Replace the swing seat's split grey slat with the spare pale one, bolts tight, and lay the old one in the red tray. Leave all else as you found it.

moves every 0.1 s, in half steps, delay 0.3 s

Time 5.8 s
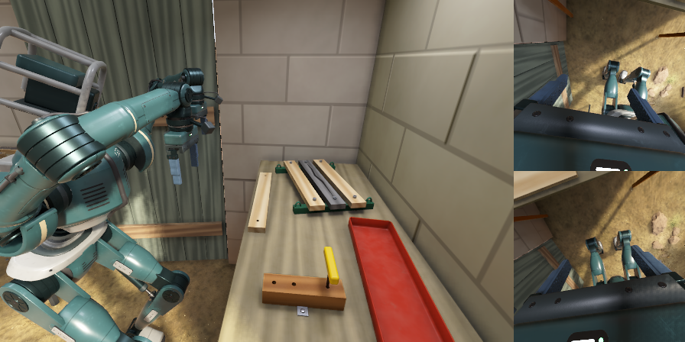C524 R449574412500600499485499401110e427530341 L444567478500600501485501401110e395530532

hold
R495500484
R489500457
R483500429
R476500408
R471502396e459512405
R472502394e451516406
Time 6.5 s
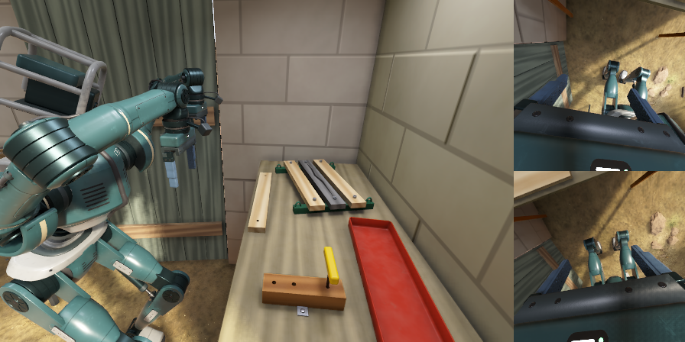C524 R448574406500600499485499401110e426531336 L444567478500600500485501401110e395530532

R472500394e446522410
R472500392e442530414
R472500392e436532419
R472502392e433536427
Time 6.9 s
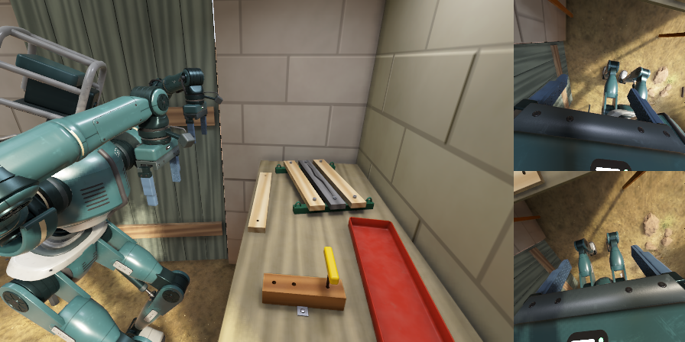C524 R442574384500600500485500401110e418534317 L444567478500600500485500401110e395529532

R474500394e431540433
R473500396e430542441
R476500408e437538453
R481500428e452530469
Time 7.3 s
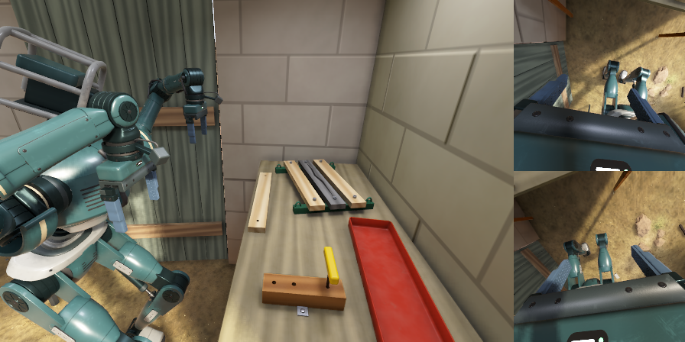C524 R436574361500600500485500401110e404541299 L444567478500600500485500401110e395530532

R489500457e473518484
R497500482e488506493
hold
hold
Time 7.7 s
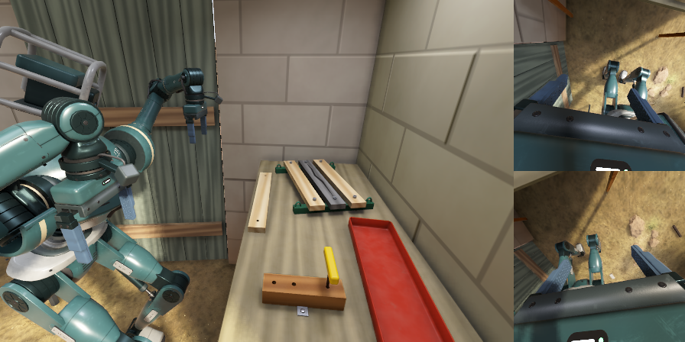C524 R432574343500600500485500401110e390549288 L444567478500600500485501401110e395530532

hold
R500496500 L500496500
R500484500e500484500 L500486500e500486500
R500470502e500470500 L500470500e500470500
R500460502e502458500 L500458500e500460500
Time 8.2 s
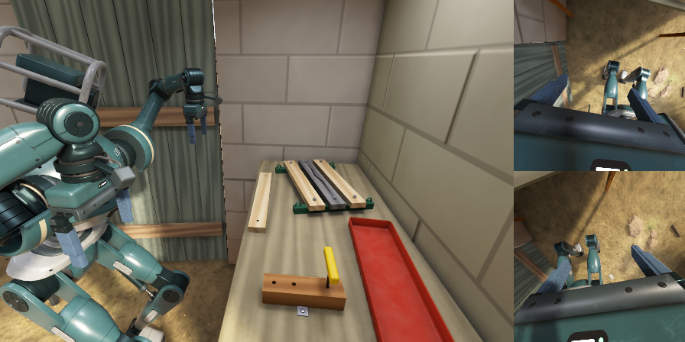C524 R432574342500600500485500401110e389550287 L444567478500600501485501401110e395529532

R500450500e502454502 L500450500e500454498
R500446500e502452502 L500448500e498452498
R500454500e500456500 L500454500e500456498
R500460500e500458500 L500458500e500458500
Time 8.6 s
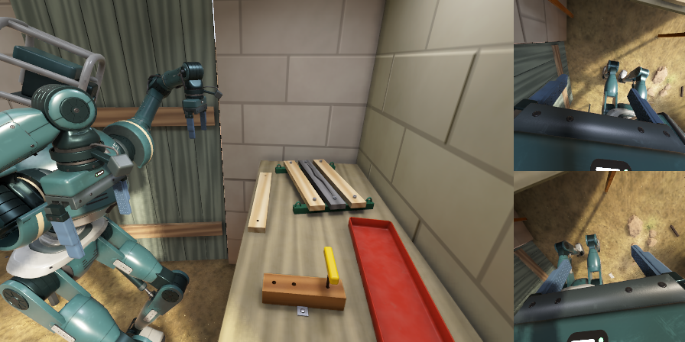C524 R432568342500600499485499401110e389544287 L444561478500600501485501401110e395524532

R500460500e500458500 L500458500e500458500
R500458500e500458500 L500460500e500458500
R500458500e500458500 L500460500e500458500
R500460500e500460500 L500460500e500460500
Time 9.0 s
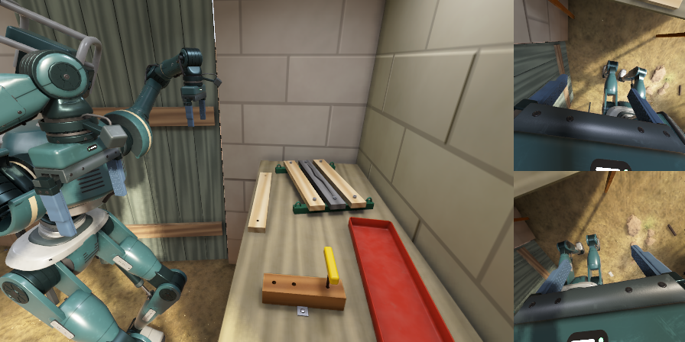C524 R432557342500600499485499401110e389535288 L444551478500600501485501401110e394514532

R500460500e500460500 L500460500e500460500
R500462500e500462500 L500462500e500462502
R500470500e498464498 L500470500e502464504
R500486500e498476498 L500484500e502478504
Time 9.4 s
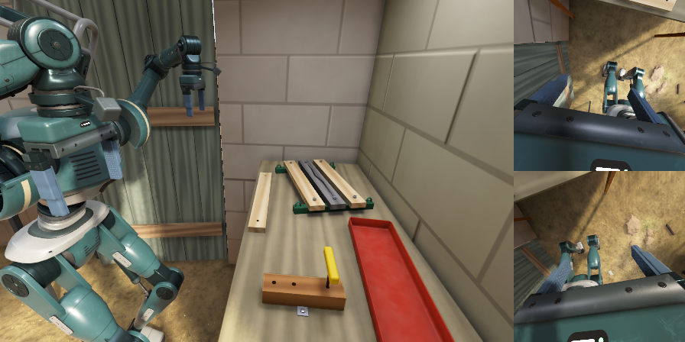C524 R432548342500600499485499401110e389526288 L444542478500600501485501401110e394505532

L500496500
hold
hold
hold
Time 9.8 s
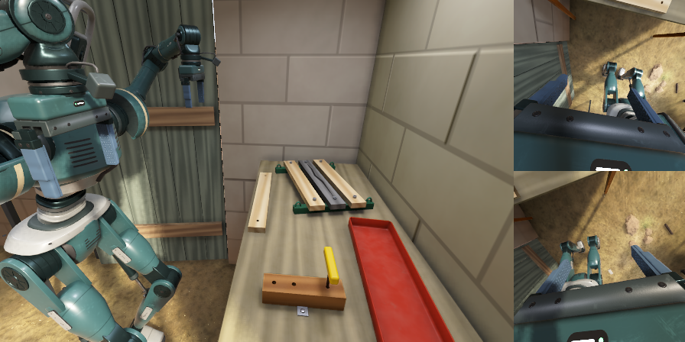C524 R432542342500600500485500401110e389518287 L444535478500600501485501401110e395498532

hold
B503499498
B512498493
B525496485
B537494478
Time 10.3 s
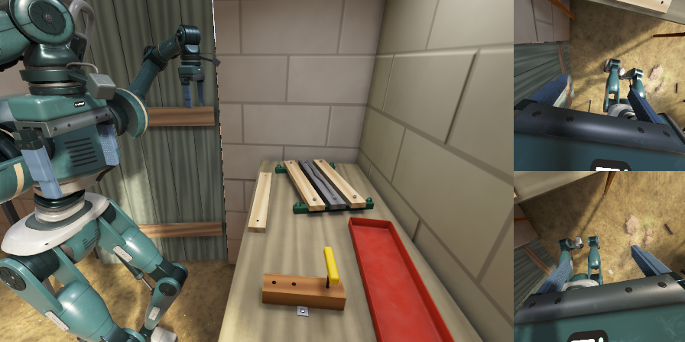C524 R432542342500600500485500401110e389518287 L444535478500600501485501401110e395498532

B547492473
B555490468
B560489464
B563488462
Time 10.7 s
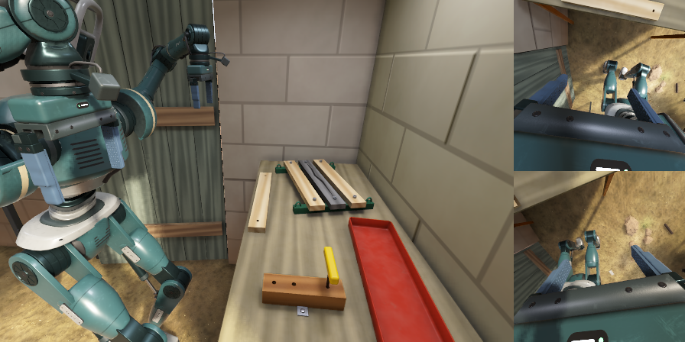C524 R436542338500600499482499402110e393518283 L452535474501600500482501402110e408498528

B563489463
B561489464
B556490467
B550491470
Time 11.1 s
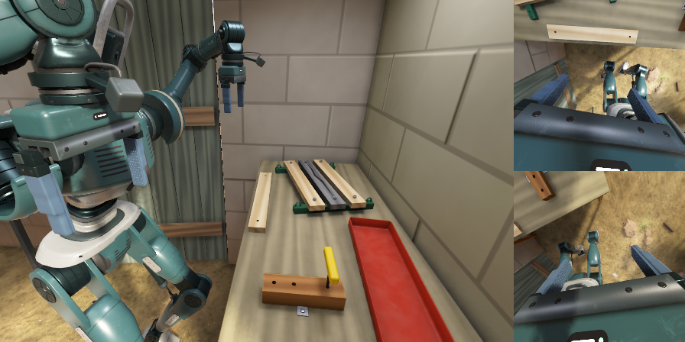C524 R453542320500600499471499404110e403518272 L485535453500600501471501404110e444498514

B540493476
B529495482
B518497490
hold
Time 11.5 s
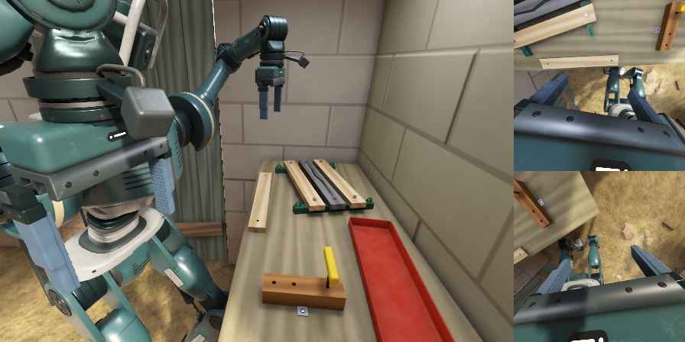C524 R467542302500600500461500408110e412518260 L512535432500600501461501408110e477498496

hold
hold
hold
hold
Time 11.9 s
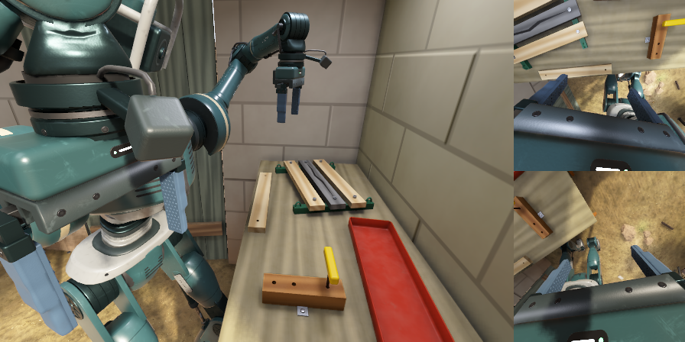C524 R471542295500600500458500409110e415518255 L521535423500600501458501409110e489498489

hold
hold
hold
L502502502500498500500
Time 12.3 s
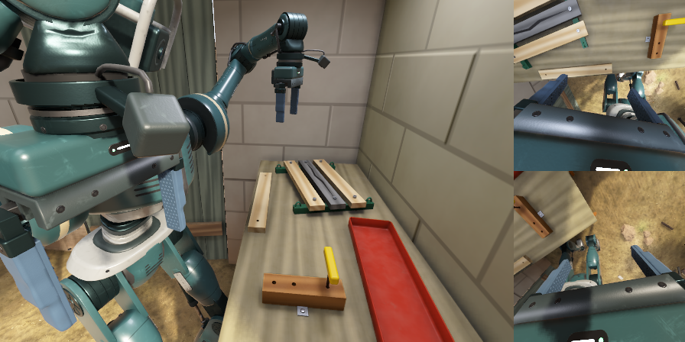C524 R471542296500600500458499409110e414518256 L521535424500600501458501409110e488498489

L501504510498494500500
L503506518494490500500e491520519
L504512524492486499500e488530527
L506518528490482499500e488540531
L506522528488480501500e489550535
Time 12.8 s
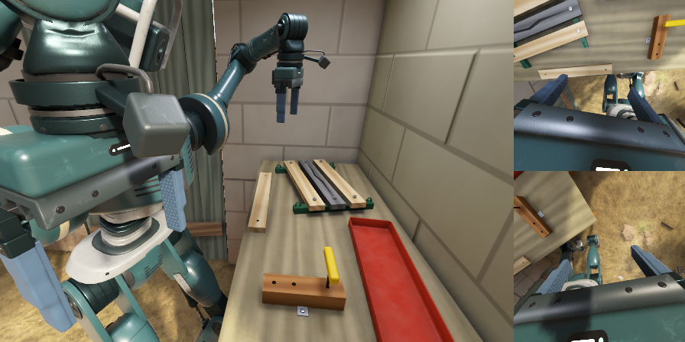C524 R471542296500600500458500409110e415518256 L521536425500600500460500408110e488499490

L506528527484478503500e493560536
L505534520484478505500e498568534
L503540512484480505500e506576528
L502544500484484505500e515580521
